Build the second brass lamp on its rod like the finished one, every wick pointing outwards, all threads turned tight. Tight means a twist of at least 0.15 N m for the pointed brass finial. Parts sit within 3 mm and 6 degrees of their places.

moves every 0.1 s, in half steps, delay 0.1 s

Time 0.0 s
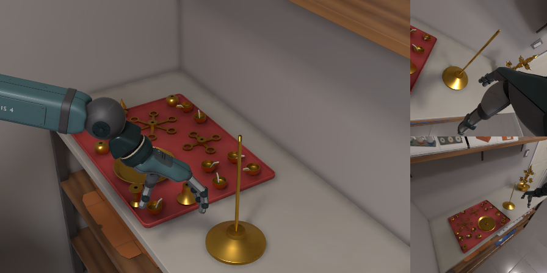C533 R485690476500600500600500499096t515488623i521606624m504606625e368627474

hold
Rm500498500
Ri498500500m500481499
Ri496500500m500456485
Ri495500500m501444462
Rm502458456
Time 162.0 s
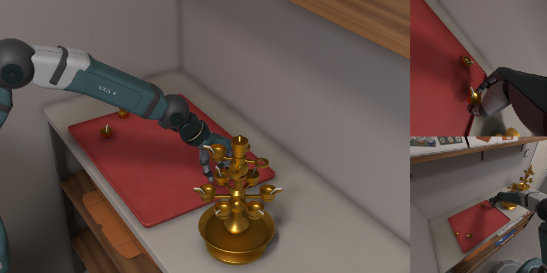C533 R510720542508599486588500547017t515524624i515569625m507544568e407630510

R511406466500508500500
R513400456500508500500
R514400452500510500500m500501497
R516400450500510500500
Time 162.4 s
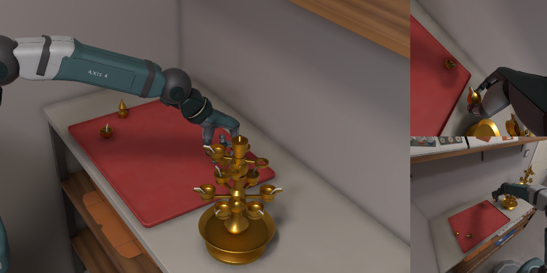C533 R512700534507599486591499543017t515524624i515569625m507544565e401627507

R517400449500510502500
R515402448500510502500
R515406446500510500500
R520410437498510500500
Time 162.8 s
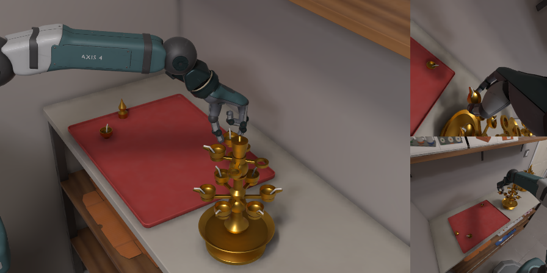C533 R516679524505599486594500535018t515524624i515569625m507545563e400626503

R522420429498512500500
R521442431500512500500
R517468438500512500500
R513498454500508500500
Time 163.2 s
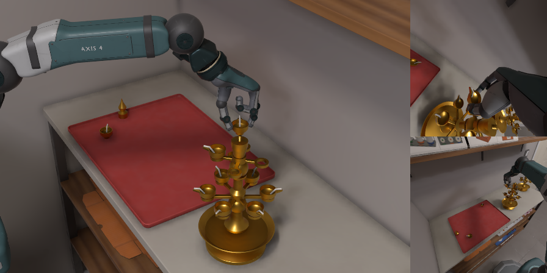C533 R520664510504599485596500527018t515524624i515569625m507545563e403627500

R509522473500504500500
R503522488
hold
hold
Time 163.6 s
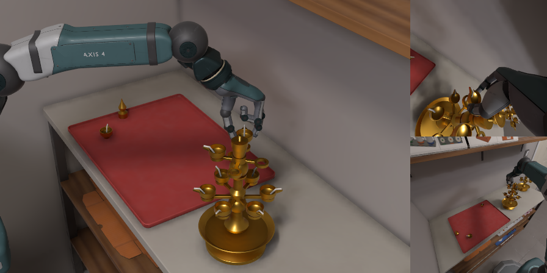C533 R521667505503599485597500524018t515524624i515569625m507545563e405628499

hold
R500504500
R500508500498498501500
R500510500
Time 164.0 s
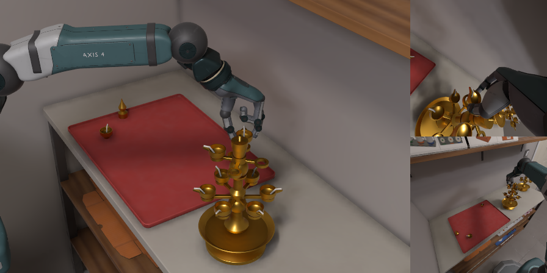C533 R521667505504599485597500525018t515524624i515569625m507545563e405628499

R500512500
R500512500
R498510500
R491508502
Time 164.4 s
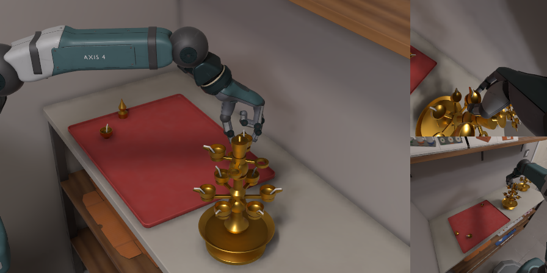C533 R521670505503599484597501525018t515524624i515569625m507545563e405628499

R485502502500500500500
R487498503t499509498
hold
hold
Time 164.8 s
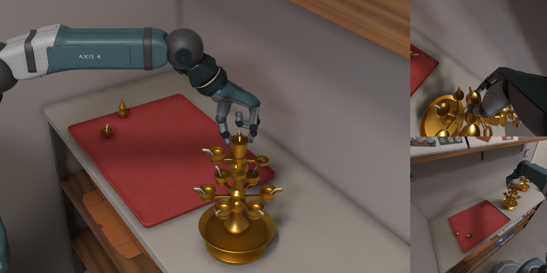C533 R519670505503599484597501525017t515524624i515569625m507545563e402627499

hold
R498500500502502500500
Rt501506499i501494499
Rt500502500i500498500
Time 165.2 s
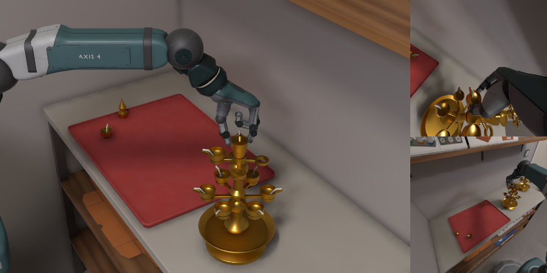C533 R519670505503599485597501525017t514525624i515569625m507545563e402627499

Rt500499500i500501500
Rt500497500i500503500
Rt500495500i500505500
hold
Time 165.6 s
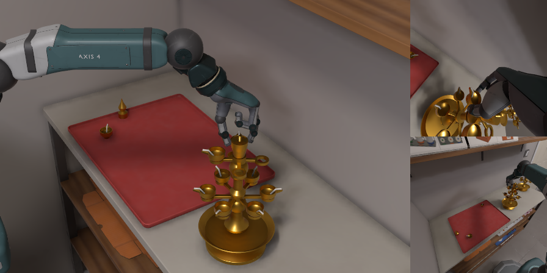C533 R519670505503599485597501525021t514522624i515572625m507545563e402627499

Rm500499504
Rt501498500m500500506
Rt501498500i500501500m500500507
Rm500500506
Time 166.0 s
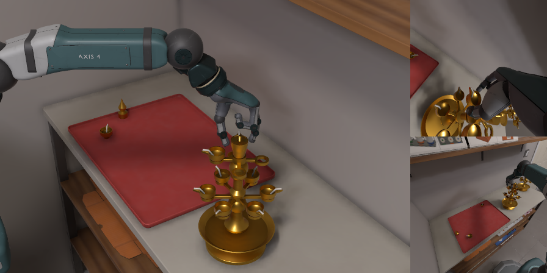C533 R519670505503599485597501525026t514519624i515575625m507544567e402627499

R500498500i500501500m500499505
R499484506
R498472516500498500500m500500502
R497486536498492500500
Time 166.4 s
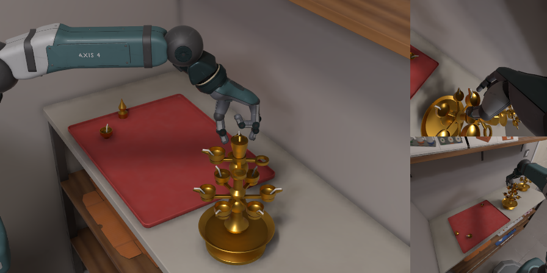C533 R518668506503599485597501525027t515518624i515576625m507543573e402627499

R494512556498486500500i500501500
R496536575496482499500
R497552586497480497500
R501564589497480497500
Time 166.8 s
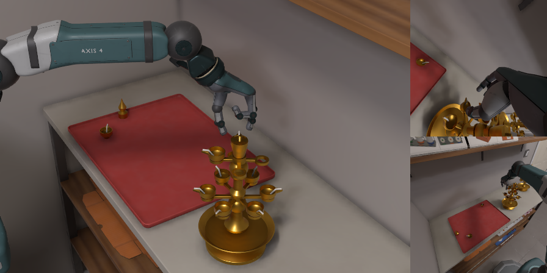C533 R518672519505598483593501535028t515517624i515577625m507544574e402627502

R501566589497480497500
R501568587497480497500
R501570587497480497500
R502572585497482497500
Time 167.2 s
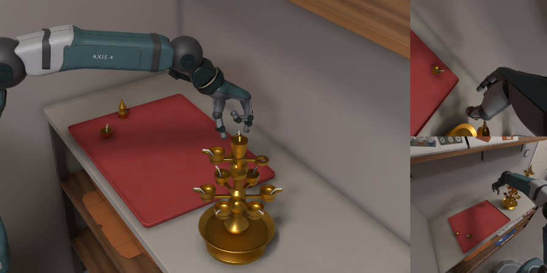C533 R518687537510598482587500549028t515517624i515577625m507544574e404628507

R504570585497482497500
R504570585497482497500
R502572585497482497500
R502570583497482497500
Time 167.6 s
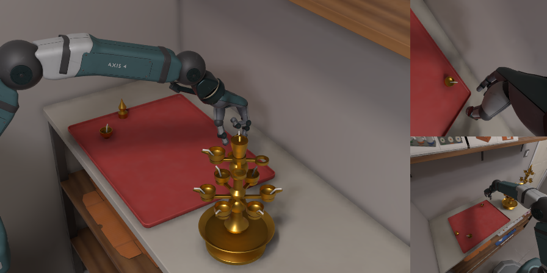C533 R520702555514597481579500561028t515517624i515577625m507544574e409633513

R501568579499484496500
R500560558499488498500
R500546533
R501526515500498498500
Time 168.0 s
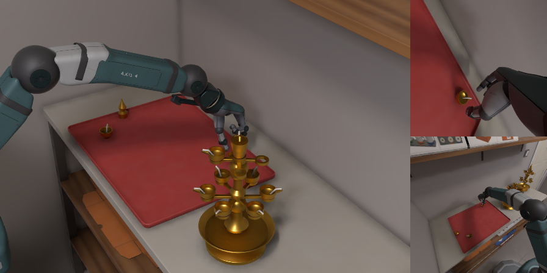C533 R520716568517597481573501569028t515517624i515577625m507544574e415639520

hold
hold
hold
R500514500
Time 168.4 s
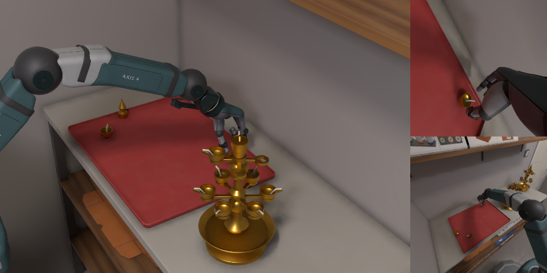C533 R520718570518597481572500569028t515517624i515577625m507544574e416640521

R500530500
R500536500
R500530500
R500520500500500500500
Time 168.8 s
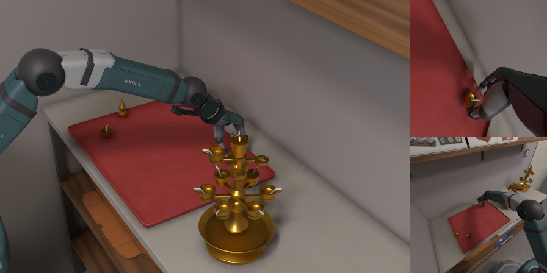C533 R520724570518597481572500569028t515517624i515577625m507544574e417641522

R498514500
R500508500
R500502500
hold
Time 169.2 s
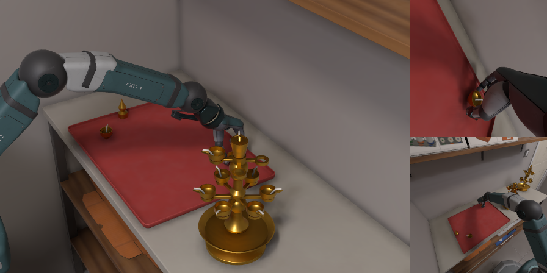C533 R520726570518597481572500569028t515517624i515577625m507544574e418642522

Rt500506500i500494500
Rt500512500i500488500
Rt500508500i500491500
Ri501496499
Rt501506498i501494498m500500497
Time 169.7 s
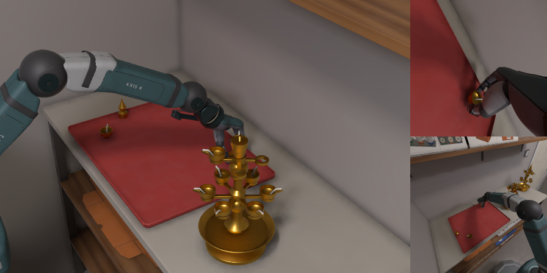C533 R520726570518597481572500569018t515524625i515570626m507544574e418642522

Rt501508498i501492498
Rt501509498i501491498m500500497
R500494500m500500497
R500486498m500500497
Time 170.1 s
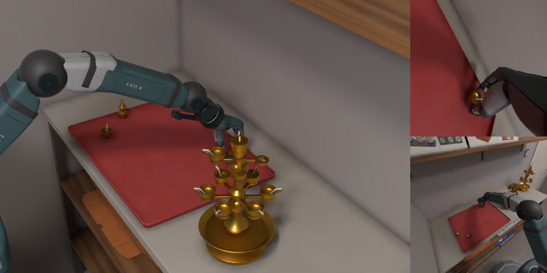C533 R520726570518597481572500569017t515525624i515570625m507544571e418642522

R498466491m500500497
R494446482500502500500
R487426462500506500500m500500497
R481416442500508500500
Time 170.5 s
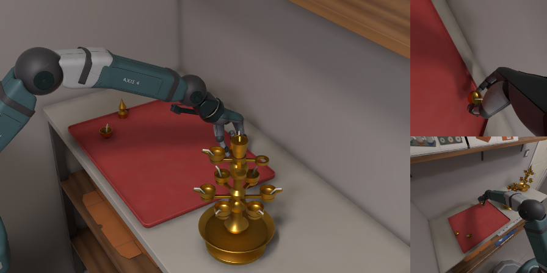C533 R520719568518596481573500569017t515524624i515570625m507544567e415639521

R478414429500510500500
R478418422500512502500m500501497
R479422419500512502500
R479424417500514502500
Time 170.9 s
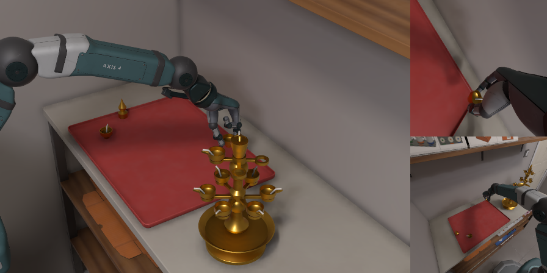C533 R515702554517597480577499563017t515524624i515570625m507544565e406630513

R479424417500514500500
R480424415500514500500
R480426415500514502500
R480426413500516502500
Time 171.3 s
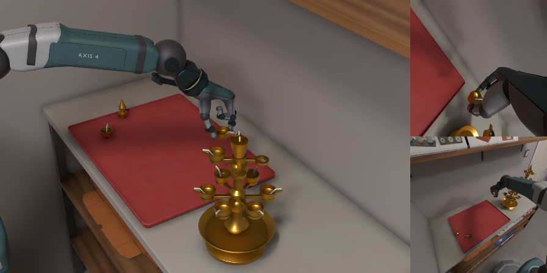C533 R510685536515597479583499555018t515524624i515570625m507545563e396624506

R483428411500516500500
R484430407500516500500
R486434404500518502500
R491436401500518502500
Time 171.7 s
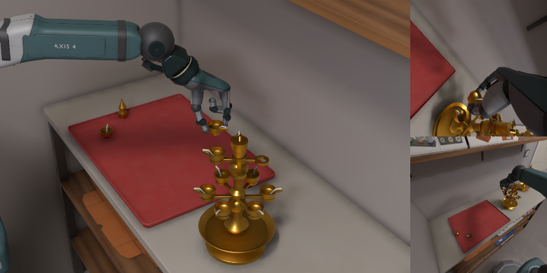C533 R506670518512597478589499545018t515524624i515570625m507545563e388621501

R498444399500520500500
R505454394500520500500
R521474398500520500500
R537494408500518500500
